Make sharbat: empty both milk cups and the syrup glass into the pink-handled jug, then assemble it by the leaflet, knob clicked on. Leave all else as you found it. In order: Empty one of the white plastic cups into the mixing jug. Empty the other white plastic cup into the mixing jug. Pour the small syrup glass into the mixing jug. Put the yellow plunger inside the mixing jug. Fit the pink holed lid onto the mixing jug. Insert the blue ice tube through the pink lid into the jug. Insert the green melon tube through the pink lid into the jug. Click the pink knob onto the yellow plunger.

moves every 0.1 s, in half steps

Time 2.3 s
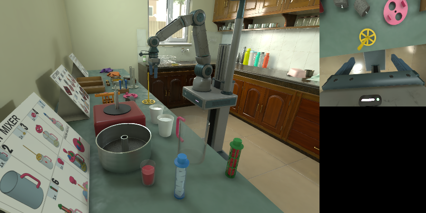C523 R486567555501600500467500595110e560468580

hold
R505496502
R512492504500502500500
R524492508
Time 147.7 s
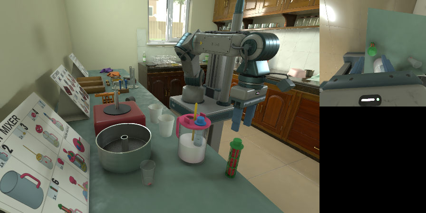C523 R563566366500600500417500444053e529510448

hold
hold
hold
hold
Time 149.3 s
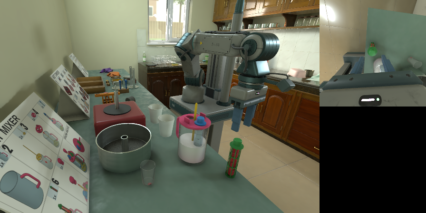C523 R563566366500600500417500444053e529510448

R500540500
R500552500
R500556500
R498548501
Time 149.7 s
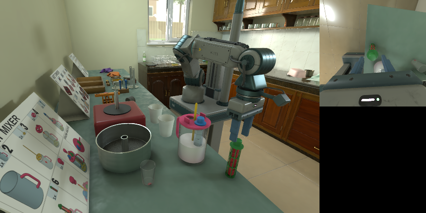C523 R563576366500600500417500444053e527513447

R498532501
R501518502
hold
hold
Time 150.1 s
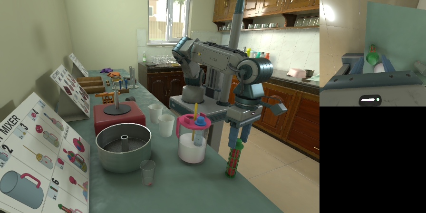C523 R563581367500600500417500444053e526514447

R498500501500500500460
R498500501500500500460
R500500500500500500460
R500500500500500500490
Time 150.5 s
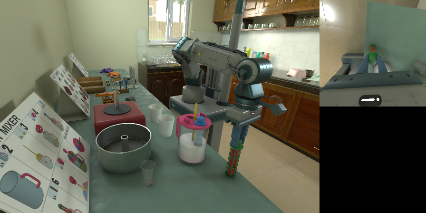C523 R563581367500600500417500444025e526514447

R500500500500500500490
R500500500500500500490
hold
hold
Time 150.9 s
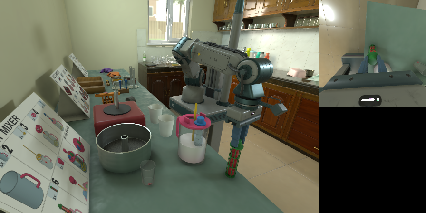C523 R563581366500600500417500444025e526514447

hold
hold
hold
hold
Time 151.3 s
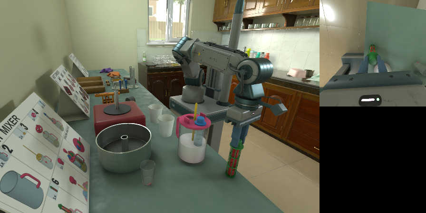C523 R563581366500600500417500444025e526514447

hold
hold
hold
hold
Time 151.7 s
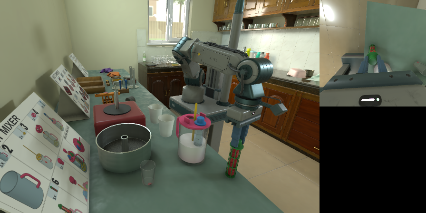C523 R563581366500600500417500444025e526514447

R501492502
R499480504e497496503
R500460513e495486510
R501442521e496470518
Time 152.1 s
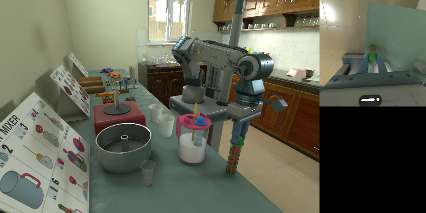C523 R563577367500600500417500444025e526513448

R502420537e495452534
R501408552500502500500e491440546
R497404569e484434558
R491404577500504500500e481432568
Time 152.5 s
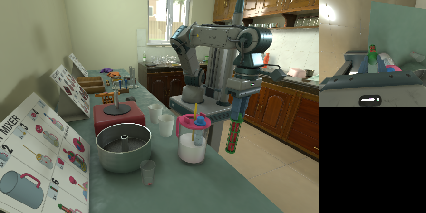C523 R563559377500600499416500445025e523501457

R482406582e480434577
R472408582502504499500e482438581
R460412580502504499500e480442583
R448416575502504499500e482450582
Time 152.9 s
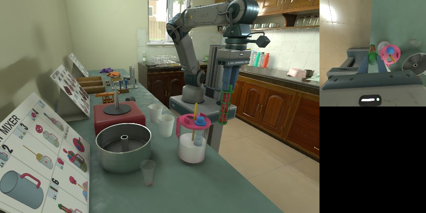C523 R557540394500600499415500448025e519488474

R433428564e480462577
R422444549501502502500e479476562
R412470522
R412496497
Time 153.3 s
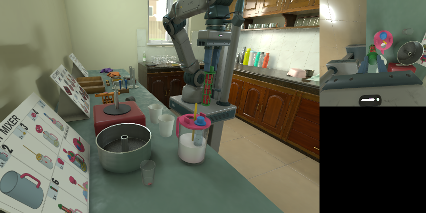C523 R544529404500600499414499449025e514482487

R424520476
R442534467500498500500
R465534472
R481526481501498502500
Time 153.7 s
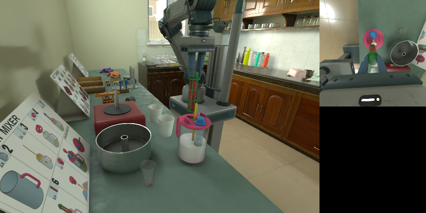C523 R529534398500600500414500448025e510487484

R490514491
hold
hold
hold
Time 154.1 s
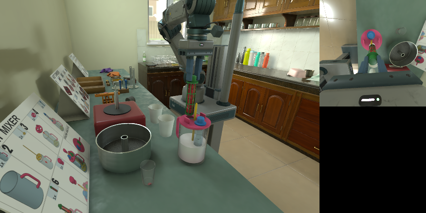C523 R528536397499600500415499448025e509488483

hold
hold
hold
hold
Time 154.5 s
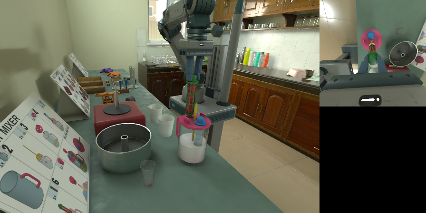C523 R528536397499600500415499448025e509488483

hold
hold
hold
hold
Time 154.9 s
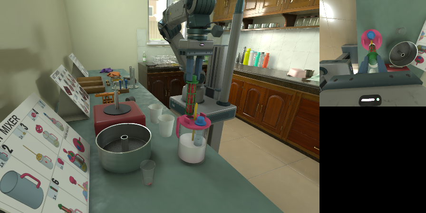C523 R528536397499600500415499448025e509488483

hold
hold
R500500500
hold
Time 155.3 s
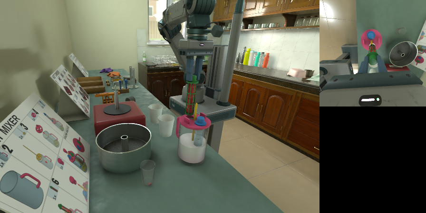C523 R528536397499600500415499448025e509488483

hold
hold
hold
hold
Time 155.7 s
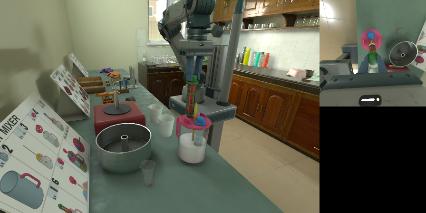C523 R528536397499600500415499448025e509488483

hold
hold
hold
hold
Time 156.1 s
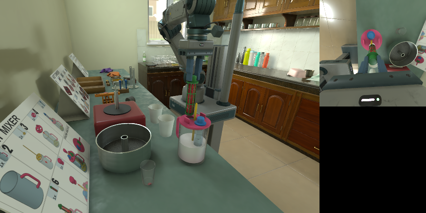C523 R528536397499600500415499448025e509488483

hold
hold
hold
hold
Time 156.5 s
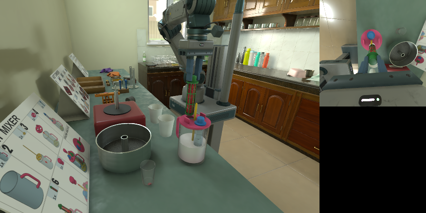C523 R528536397499600500415499448025e509488483

hold
hold
hold
hold
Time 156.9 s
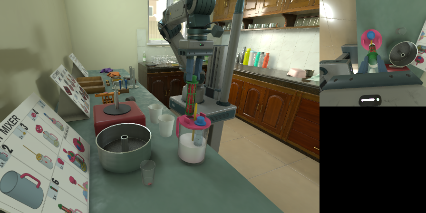C523 R528536397499600500415499448025e509488483

hold
hold
hold
hold
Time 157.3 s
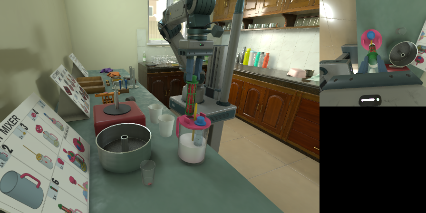C523 R528536397499600500415499448025e509488483

hold
hold
hold
hold
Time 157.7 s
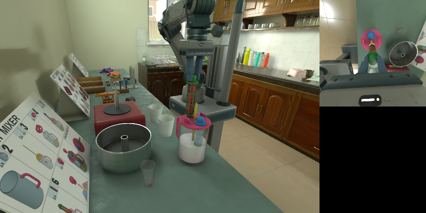C523 R528536397499600500415499448025e509488483

hold
hold
hold
hold
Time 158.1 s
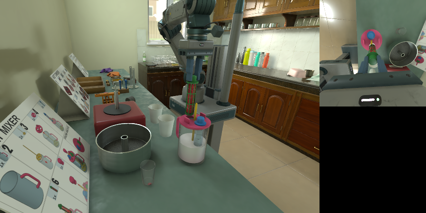C523 R528536397499600500415499448025e509488483

hold
hold
hold
hold
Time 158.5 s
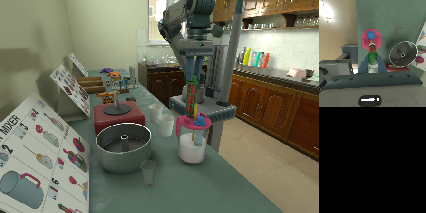C523 R528536397499600500415499448025e509488483

hold
hold
hold
hold
